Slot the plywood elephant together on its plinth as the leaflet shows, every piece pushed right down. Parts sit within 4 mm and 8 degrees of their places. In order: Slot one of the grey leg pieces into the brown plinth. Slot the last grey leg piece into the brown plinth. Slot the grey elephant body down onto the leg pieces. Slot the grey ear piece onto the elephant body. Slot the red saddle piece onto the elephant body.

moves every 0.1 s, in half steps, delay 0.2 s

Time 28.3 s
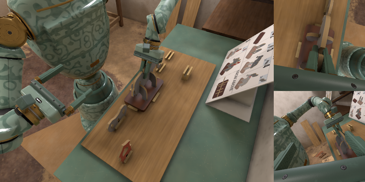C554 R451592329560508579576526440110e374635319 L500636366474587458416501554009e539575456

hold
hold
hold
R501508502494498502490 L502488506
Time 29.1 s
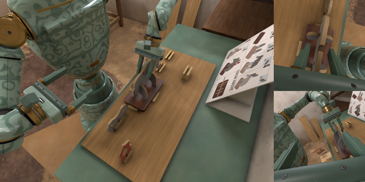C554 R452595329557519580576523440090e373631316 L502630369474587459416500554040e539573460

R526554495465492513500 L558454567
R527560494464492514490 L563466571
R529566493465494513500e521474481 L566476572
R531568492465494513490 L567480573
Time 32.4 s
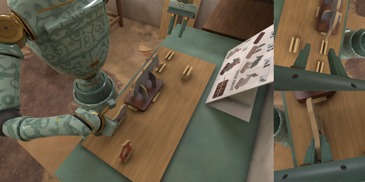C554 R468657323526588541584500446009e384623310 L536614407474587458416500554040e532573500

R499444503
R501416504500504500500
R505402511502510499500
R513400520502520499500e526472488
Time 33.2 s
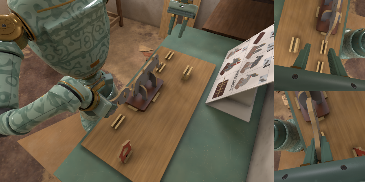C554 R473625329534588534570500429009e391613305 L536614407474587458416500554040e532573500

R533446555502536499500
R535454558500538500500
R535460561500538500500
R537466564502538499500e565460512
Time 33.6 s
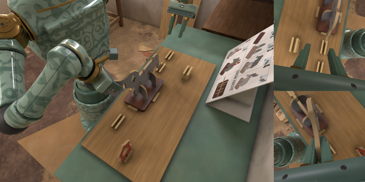C554 R480613340542588523548500412009e403609307 L536614407474587458416500554040e532573500

R538472566502536499500e561446510
R536478567500536500500e565440515
R536484567500538500500e566440521
R536490567502538499500e563438528
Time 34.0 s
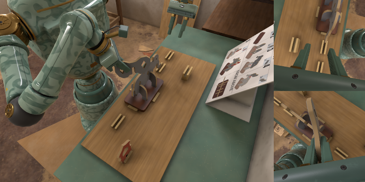C554 R488606354547588510522500402009e417599310 L536614407474587458416500554040e532573500

R536496567502538499500e563436535
R534500564500536500500e563436542
R532502560500536500500e558440546
R530506554502538499500e552438550
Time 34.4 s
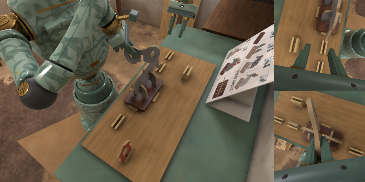C554 R497604368548587496494499400009e432586317 L536614407474587458416500554040e533573500

R527510552502538499500e545442552
R522512545500538500500e540444555
R519514540500536500500e535450554
R516518532502532499500e529464548
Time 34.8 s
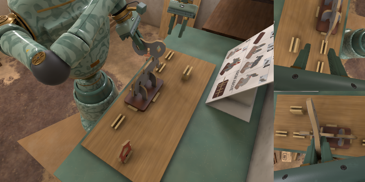C554 R503606379545587483465499406009e442574329 L536614407474587458416500554040e532573500

R512520526502526499500e523474542
R506518517500518500500e513482527
R502516511500510500500e508486519
R501512504 L498502501
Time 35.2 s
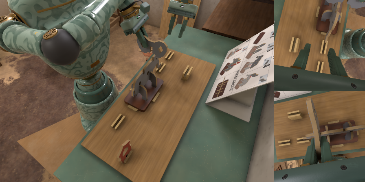C554 R506609385541587474447500415009e447568338 L536614407474587458416500554040e532573500

hold
hold
hold
hold
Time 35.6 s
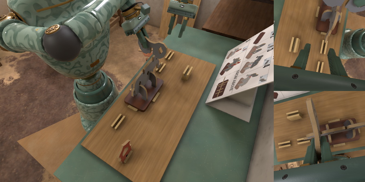C554 R506611386541587474446500416009e448567338 L536614407474587458416500554040e532572500

hold
R498502501
R498504501
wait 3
R499510498
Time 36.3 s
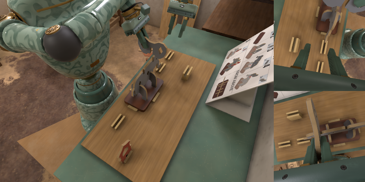C554 R506611386541587474446500416009e448568338 L536614407474587458416500554040e532572500

R502518496499502498500e500498500
R502520496e499496498
R501520497e499492503
R501520497e499492503
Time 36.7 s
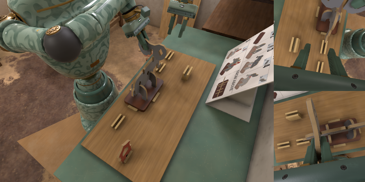C554 R507614385541587473445500416009e448568338 L536614407474587458416500554040e532573500

R498522501e500500500
R498528501e501502502
R500528500e501502502
R498530501
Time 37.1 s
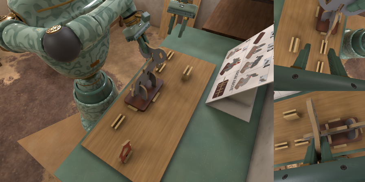C554 R507619385541587473445500416009e448568338 L536614407474587458416500554040e532572500

R498528501
R500518500
hold
hold
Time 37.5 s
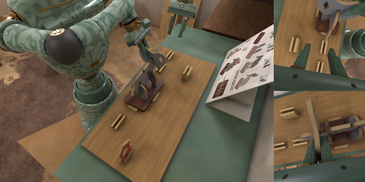C554 R507624385541587473445500416009e448571338 L536614407474587458416500554040e532573500

hold
R497512499
R497522499e501498502
R500526500499498498500e501496502
R500524500e501498502
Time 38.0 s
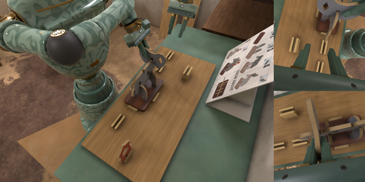C554 R507626385541587473445500416009e448571338 L536614407474587458416500554040e532573500

R498520501500500500500e500502500
R498516501e501502502
R500510500
hold
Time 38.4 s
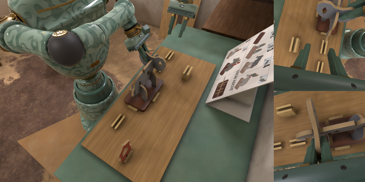C554 R507630385542587473446500416009e449572339 L536614407474587458416500554040e532573500

hold
R498508497499500503531
hold
hold
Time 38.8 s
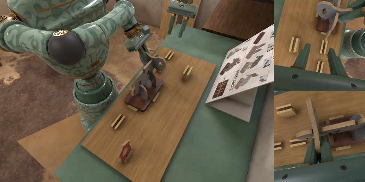C554 R507630385542586473446500416009e449572339 L536614407474587458416500554040e532573500

R498502501
R497498502
R492480505
R485456507500502500500
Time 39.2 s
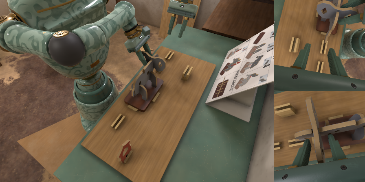C554 R507631385541587473446499416040e449572339 L536614407474587458416500554040e532573500

R479436501500506500500
R474430493500512500500
R475448473500524500500
R479474454500532500500
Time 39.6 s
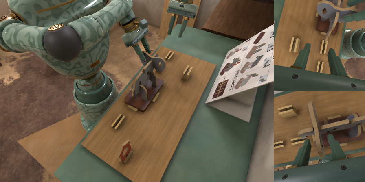C554 R504620385541587472444499417040e446563338 L536614407474587458416500554040e532573500

R481490441498536501500
R480496432498536501500
R480498425499538498500
R480502418499538498500
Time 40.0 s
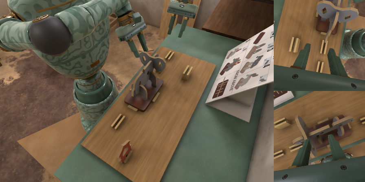C554 R499614375533587463426499433040e442559334 L536614407474587458416500554040e532573500

R478506412498536501500
R478508407498536501500
R477510403498536501500
R478510400497536499500
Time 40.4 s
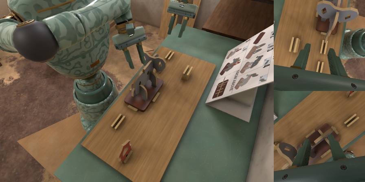C554 R494614357521587455410499456040e435559326 L536614407474587458416500554040e532573500

R477514398499538498500
R478516400500536500500
R479516402498536501500
R477518403497536499500
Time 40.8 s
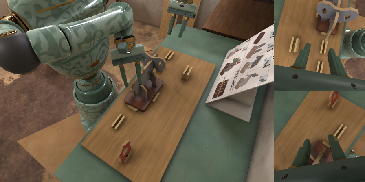C554 R489617334508586450402499483040e427560318 L536614407474587458416500554040e532573500

R478520407499536498500
R480520410500536500500
R483518415498536501500
R483518423497536499500
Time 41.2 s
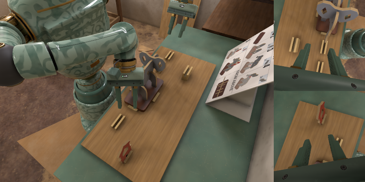C554 R484621313494586450401499510040e422564313 L536614407474587458416500554040e532573500

R483520430497536499500
R484520439499536498500
R487520451499532498500
R491520461497528499500
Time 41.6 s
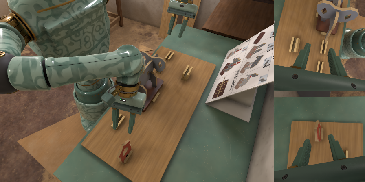C554 R481625297480586452407499537040e421567312 L536614407474587458416500554040e532573500

R494516473498520501500
R496514483500512500500
R497510492
hold
